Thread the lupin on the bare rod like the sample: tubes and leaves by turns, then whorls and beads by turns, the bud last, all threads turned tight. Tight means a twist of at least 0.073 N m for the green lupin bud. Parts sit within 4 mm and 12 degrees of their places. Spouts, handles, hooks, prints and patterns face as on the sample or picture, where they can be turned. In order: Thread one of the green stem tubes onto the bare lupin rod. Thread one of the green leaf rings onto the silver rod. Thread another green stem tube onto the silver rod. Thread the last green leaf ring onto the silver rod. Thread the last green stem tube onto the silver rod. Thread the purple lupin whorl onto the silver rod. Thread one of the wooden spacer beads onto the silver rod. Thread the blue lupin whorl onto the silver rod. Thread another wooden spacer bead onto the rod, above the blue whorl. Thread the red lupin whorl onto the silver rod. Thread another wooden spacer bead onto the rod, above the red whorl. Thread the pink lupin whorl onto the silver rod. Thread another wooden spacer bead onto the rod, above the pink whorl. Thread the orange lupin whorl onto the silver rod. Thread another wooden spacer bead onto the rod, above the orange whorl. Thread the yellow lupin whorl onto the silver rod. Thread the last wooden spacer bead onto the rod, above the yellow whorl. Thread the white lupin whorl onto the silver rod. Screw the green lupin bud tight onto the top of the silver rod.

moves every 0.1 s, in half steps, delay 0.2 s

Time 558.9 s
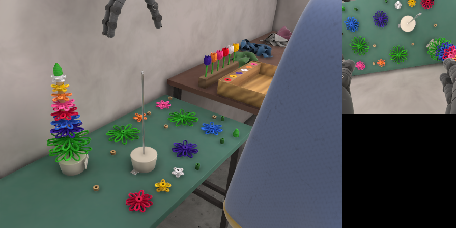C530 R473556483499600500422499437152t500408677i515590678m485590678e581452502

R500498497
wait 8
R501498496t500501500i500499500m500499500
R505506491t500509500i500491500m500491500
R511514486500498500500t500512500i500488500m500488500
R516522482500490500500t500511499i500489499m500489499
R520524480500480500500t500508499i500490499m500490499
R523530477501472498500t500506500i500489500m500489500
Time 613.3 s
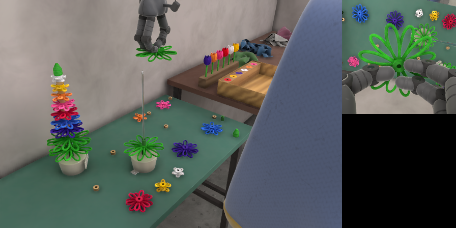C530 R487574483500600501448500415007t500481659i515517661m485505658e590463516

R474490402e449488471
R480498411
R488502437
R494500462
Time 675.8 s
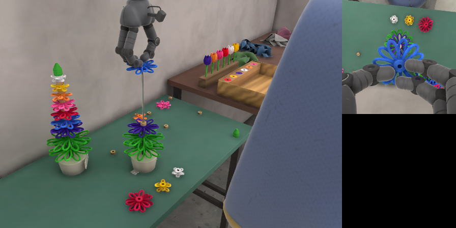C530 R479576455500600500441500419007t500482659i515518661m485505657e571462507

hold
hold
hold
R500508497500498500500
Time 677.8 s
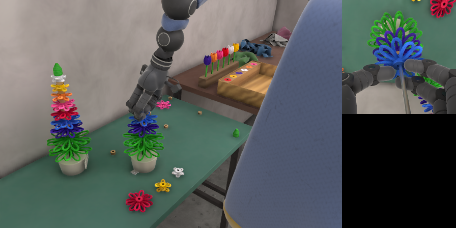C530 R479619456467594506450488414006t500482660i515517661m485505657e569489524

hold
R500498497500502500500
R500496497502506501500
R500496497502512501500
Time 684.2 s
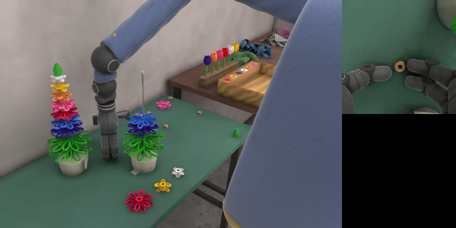C530 R448667471500600500519500402023t500476659i515522660m485522660e528515506

hold
hold
hold
Rt500505500i500495500m500495500
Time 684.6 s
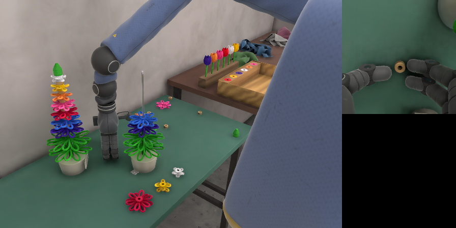C530 R449668471500600500519500402023t500476659i515522660m485522660e528515506

hold
Rt500505500i500495500m500495500
Rt500503500i500495500m500494500
Rt500503500i500495500m500495500
Rt500503500i500495500m500494500
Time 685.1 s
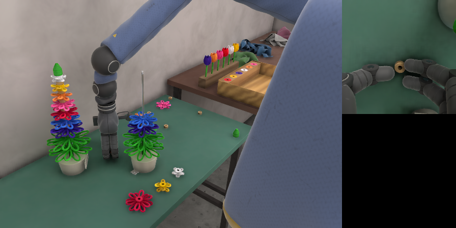C530 R449668471500600500519500402012t500482659i515517660m485517660e528515506

Rt500499500i500500499m500494500
Ri500500499m500494500
Rt500502498i500497498m500500499
Rt500504499i500496499m500500499
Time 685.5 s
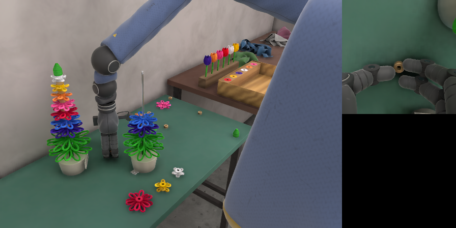C530 R449668471500600500519500402008t500482659i515515661m485510661e528515506

Rt500503499m500501499
hold
hold
R500488497
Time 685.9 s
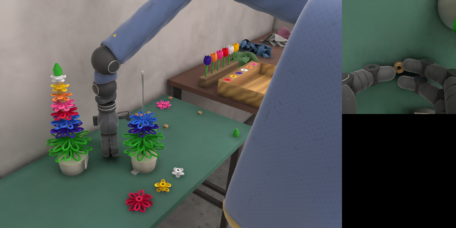C530 R449668471500600500519500402007t500483659i515515661m485509660e528515506

R500472497
R498446499500504500500e508466496
R500424497501508498500e515452497
R502406497501512498500e522444497
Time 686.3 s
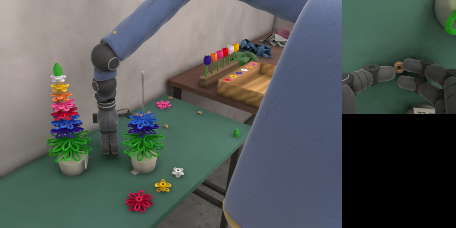C530 R449664471500600500518500402007t500483659i515515661m485509659e528514507

R502398497500516500500e528442499
R502392497500518500500i500495498e531438499
R505392496498518499500t500503499e530442498
R508394493500518497500t500504498m500499499e531444496
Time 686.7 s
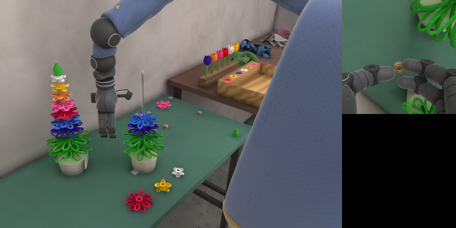C530 R449643470499600500508500400007t500483659i515515661m485509659e534501506

R512396491501518498500i500495497e532446494
R517394491501518498500e536444495
R523394487498518499500e541444496
R532400482498518499500
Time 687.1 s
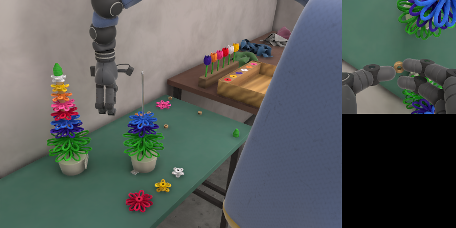C530 R451620469499600500494500400006t500483659i515515661m485508659e542487506

R541406479501516498500
R548410471500510497500
R550410468e550448493
R550412465e550446488
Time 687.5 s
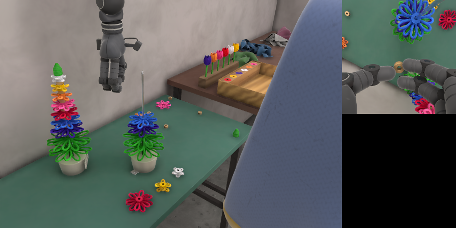C530 R460599466499600500482500402006t500483659i515515661m485508659e553474505

R548414464e550450488
R550428465e546460493
R550446468e544470499
R540466475498500499500
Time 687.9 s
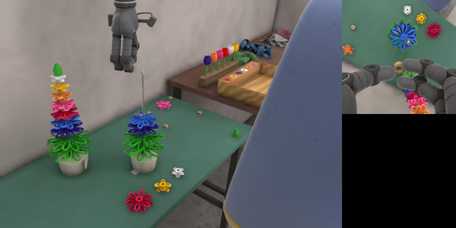C530 R471580459500600500481500402006t500483659i515515661m485508659e565462503

R527482485
R512492491
hold
hold
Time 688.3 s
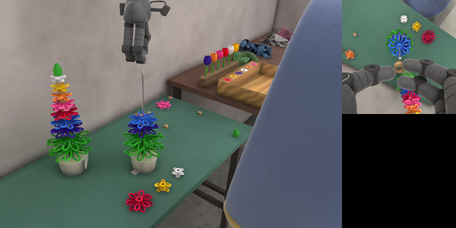C530 R479573455499600500481500402006t500483659i515515661m485508659e573457503

hold
R501508496
R502518494
R502522494
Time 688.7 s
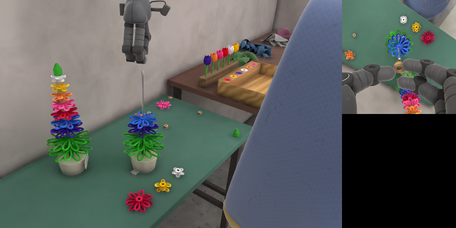C530 R479574455500600500481500402006t500483659i515515661m485508659e573457503

R501520496
R500514497
R500510497
R500510497
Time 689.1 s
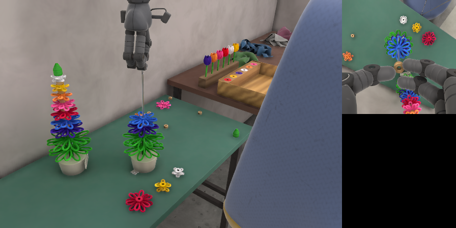C530 R479579454500600500481500402006t500483659i515515661m485508659e571459505

R500508497
R500504497
hold
hold
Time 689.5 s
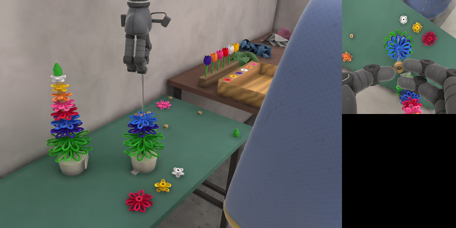C530 R479581454500600499481500402006t500483659i515515661m485508659e570461506

hold
R500506497
R500518500e495508504
R500528500501500506500
R501532498499500512500
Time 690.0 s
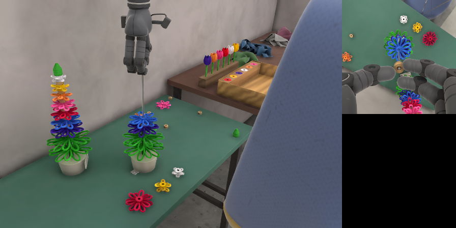C530 R479582454500600500481500402006t500483659i515515661m485508659e570462506

R504542501497500520500t500502499i500494496
R504550501496500528500
R503554500496500532500
R502558497494502534500i500494497e550566563
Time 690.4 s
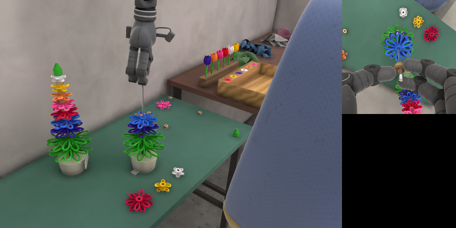C530 R479591455489599498481496402005t500484659i515515661m485508659e573467512

R501564498495500526500e534566554
R501570498497500518500e514568544
R498572499498500509500e497566533
R498566499t500501500m500500501e487556523
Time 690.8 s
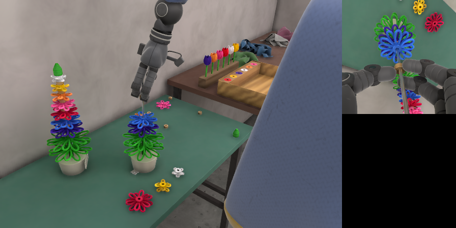C530 R480604455469595494483489402005t500484658i515514660m485508659e581480524

R498546499i500495498e489536514
R498526499
R498510499
R498502499t500502500
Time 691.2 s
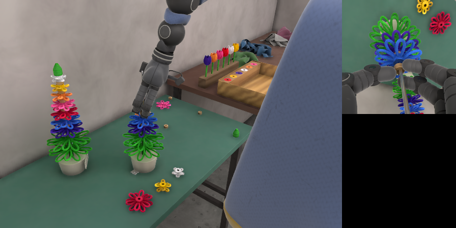C530 R480617455467594494483487402005t500484658i515514660m485508659e578490528

hold
hold
R498496499t500501500i500497499
R498492499t500499500i500499500
R498488499t500498500i500501500m500502500
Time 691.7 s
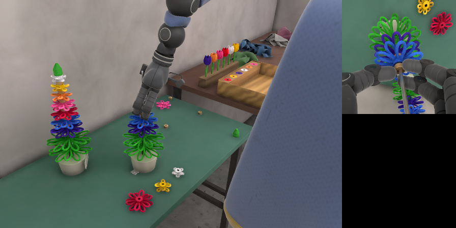C530 R480618455467594494483488402004t500484659i515514660m485508660e577491529

R498484499t500496500i500503500m500503500
R498484499t500495499i500504499m500505500
R500486497t500492499i500508499m500512500
R500492497t500494500m500512501
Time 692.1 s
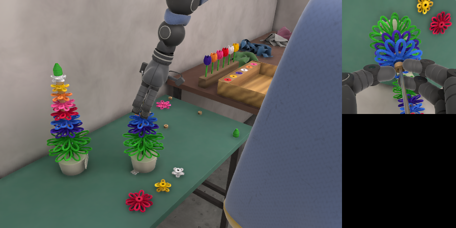C530 R480616455467594494483488402008t500482659i515516661m485510660e578490528

hold
hold
Rm500502500
R502496497t500502500i500499500m500499500
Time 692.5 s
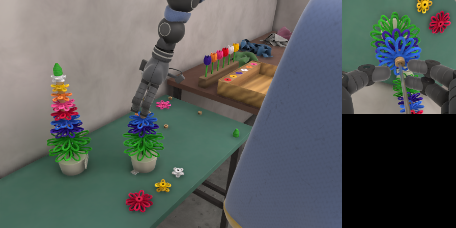C530 R479615455467594494483488402024t500475659i515523660m485521660e579489528

R511494496m500499500
R525490491
R546486483500502500500
R562486472501508498500e527480498
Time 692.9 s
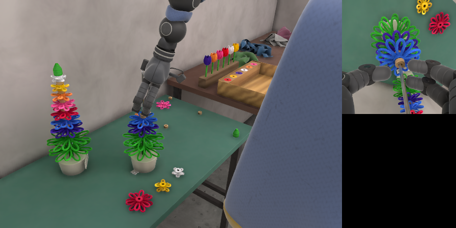C530 R481614455467594494483488402023t500476659i515523660m485522660e580489528

R566500457500518493500e492470481
R560518445501528488500
R543536435501534486500
R527548430501536486500
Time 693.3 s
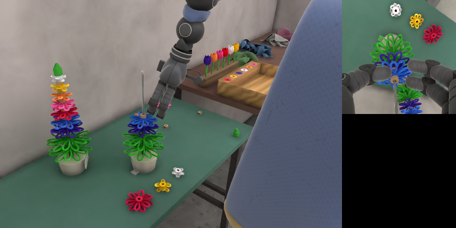C530 R495613448469595497473488404023t500477659i515522660m485522660e582484527

R507558432499534484500e376512445
R492562435498534486500e377526443
R480562437497534488500e386540448
R472562441497534488500e397550451
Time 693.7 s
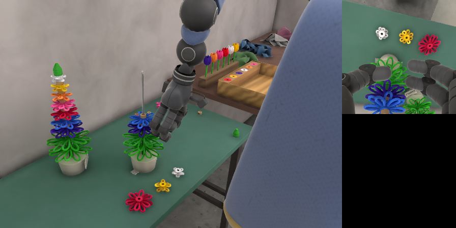C530 R499625434479598504448492415023t500477659i515522660m485522660e558483515

R465564448497534488500e407558456
R458564450494534488500e421564465
R453564456493534490500
R451562462495534491500
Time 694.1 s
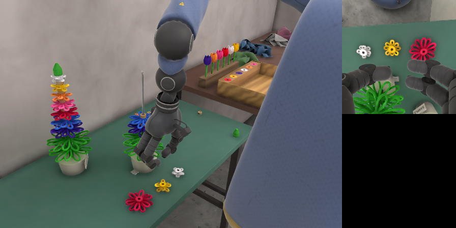C530 R493640422490599505427497432023t500477659i515522660m485522660e534493503

R454558467493532492500
R461550472495526494500
R472536481495516496500e479542491
R483522487497508500500
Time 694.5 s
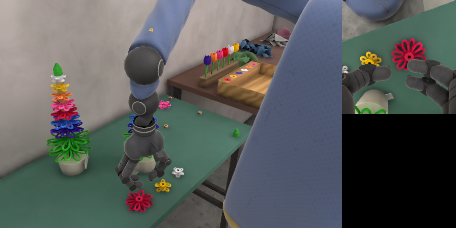C530 R483653414499600501412500453023t500477659i515522660m485522660e521509497

R493508492499504502500
hold
hold
hold
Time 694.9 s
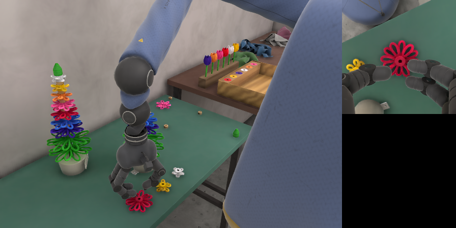C530 R480658412500600500409500458023t500477659i515522660m485522660e517515495

hold
R498510499
R498522499500502500500
R500530497500504500500
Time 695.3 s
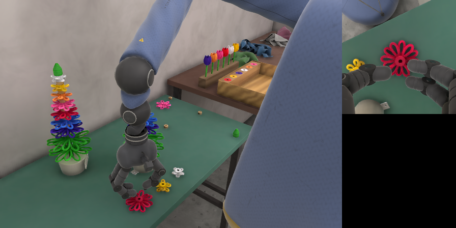C530 R480658412500600500409500458023t500477659i515522660m485522660e517515495

R500530497
R498522499502502501500
R498514499
R500506497
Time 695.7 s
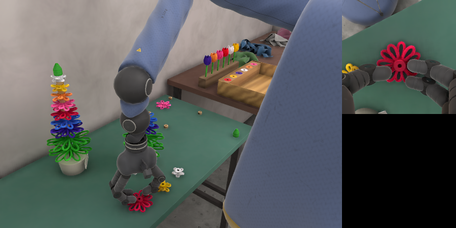C530 R479665412500600500408500460023t500477659i515522660m485522660e516520495

R501502498
hold
Rm500501501
Rt500503500i500497501m500497501
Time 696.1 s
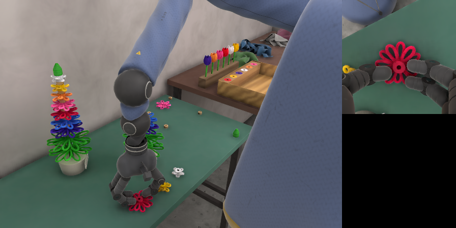C530 R479666412500600500408500460022t500477658i515522659m485521660e515522495

Rt500504500i500496500m500496500
R501502498t500504500i500496500m500496500
Rt500500501i500496500m500496500
Rt500498501i500496501m500496501
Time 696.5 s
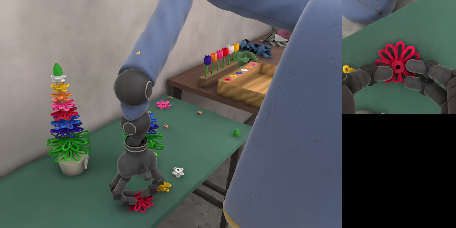C530 R479666412500600500408500460017t500479658i515519659m485518659e515522495

Ri500501501m500496501
Rt500498500m500496500
Rm500495500
hold
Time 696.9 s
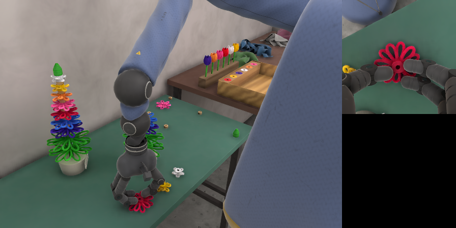C530 R479666412500600500408500460014t500479658i515516660m485514660e515522495

Rm500496501
Rm500496501
Rt500503500i500499500m500501500
Rt500506498i500497499m500500499
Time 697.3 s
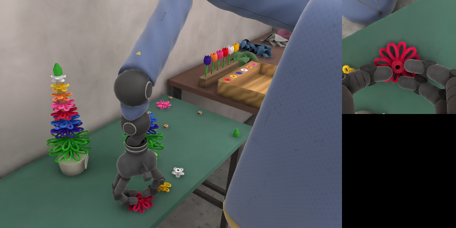C530 R479666412500600500408500460012t500478658i515517660m485509659e515522495

Rt500507498i500495499m500499499
hold
Rt500506498i500494498m500498499
hold
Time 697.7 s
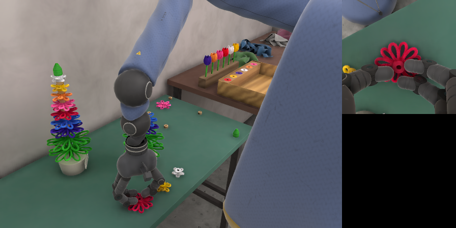C530 R479666412500600500408500460010t500480658i515518660m485508658e515522495

Rm500499500
hold
R500500500
R500490500e501490498
R501476498e504478498
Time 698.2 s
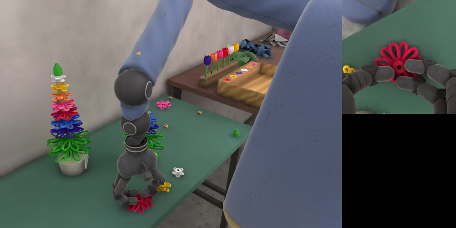C530 R479666412500600500408500460009t500481658i515518660m485506658e515522495

R500448497500496500500e513460503
R500424500500490500500e522446507
R500406500500484500500e528428504
R500398500500478497500e532420502
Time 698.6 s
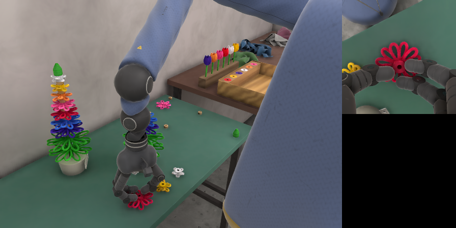C530 R479660412500600500409500459008t500481658i515518661m485506658e516517495

R499394504500476497500e539418502
R500392507500476500500t500506498i500492497m500499500e545418504
R500392507500476500500e548420504
R501392508500476497500e549424502
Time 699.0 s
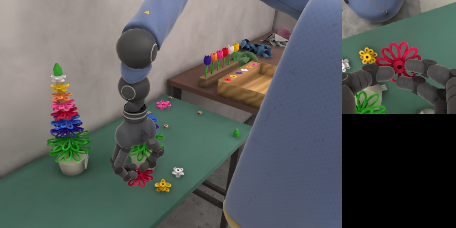C530 R479639413500600500416500446008t500481658i515518661m485506658e523499495

R501394511500476497500e553428503
R502396517500476500500e558430504
R503398522500474500500e562434505
R502398530500476497500e565438507
